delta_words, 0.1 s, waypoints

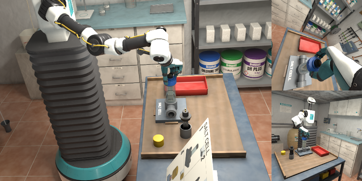R 83 749 1186, 1 100 0, 53 0 85, 49, tips 17 14 125, 24 79 125, 6 78 125, -10 42 56, -22 42 51. Base. Camera 949, -6 56 83, 100 10 0

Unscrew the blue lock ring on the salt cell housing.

R left 1 near 1 cw 1 close 6t500499500i499501500m500501500r500499500l501499501 B500500500
